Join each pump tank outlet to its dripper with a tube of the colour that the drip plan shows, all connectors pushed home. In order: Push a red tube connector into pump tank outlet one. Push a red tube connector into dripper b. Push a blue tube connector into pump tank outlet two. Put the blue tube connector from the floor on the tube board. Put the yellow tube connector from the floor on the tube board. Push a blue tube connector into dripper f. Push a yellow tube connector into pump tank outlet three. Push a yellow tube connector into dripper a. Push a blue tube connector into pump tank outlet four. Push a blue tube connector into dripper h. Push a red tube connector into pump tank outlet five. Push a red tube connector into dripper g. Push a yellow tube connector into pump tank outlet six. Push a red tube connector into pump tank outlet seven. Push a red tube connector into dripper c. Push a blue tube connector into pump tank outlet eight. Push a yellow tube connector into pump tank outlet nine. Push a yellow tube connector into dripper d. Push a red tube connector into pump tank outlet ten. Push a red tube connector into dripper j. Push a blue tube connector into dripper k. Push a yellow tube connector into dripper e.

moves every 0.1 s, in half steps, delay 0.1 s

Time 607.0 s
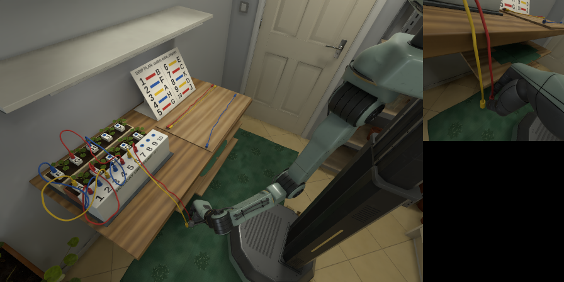C546 R496740351463592490488506599000t520541648i522569650m508552585r487549576e600683368

Rm500500496r500500497
hold
R500492500t501510497i502490496m500500496r500501497
R502456500500492500500t501514496i502486495r500501497
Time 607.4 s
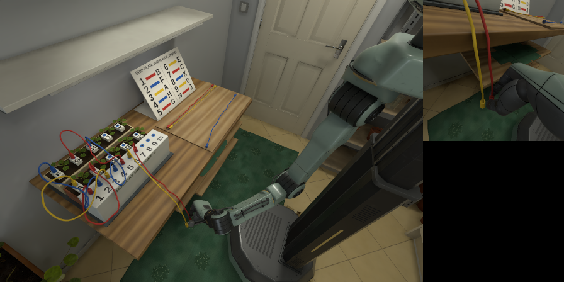C546 R496740351463592490488506599000t520541649i522569650m508552581r487549572e600683368

R506416499500482502500m500500496r500501497
R508396498499480504500t501515495m500501497r500501497
R506392499499480506500
R506396499501480506500
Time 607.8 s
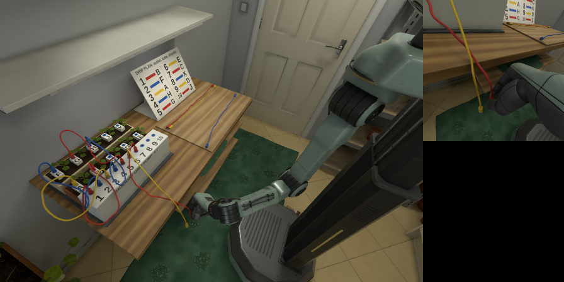C546 R498719350462591484474506596000t519542648i522569650m508553577r487551568e605684371

R504396499501480504500t502514496m500501499r500501499
R502396500499480504500
R500394498499480504500
R494394499501482504500
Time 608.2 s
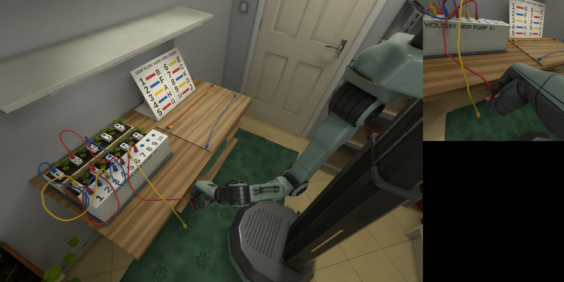C546 R498695350462590478459505591001t519542648i522569650m508554576r487552567e604684371

R486398501501484504500
R478400501499484504500
R474400501499484504500
R472400502500486502500
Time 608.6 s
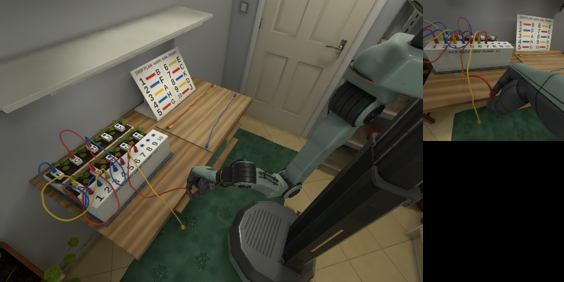C546 R494672350462589473448504585001t519542648i522569650m508554576r487552567e592681367

R468400505501486504500
R468400503499486506500
R468402503500486510500
R470402502501486514500
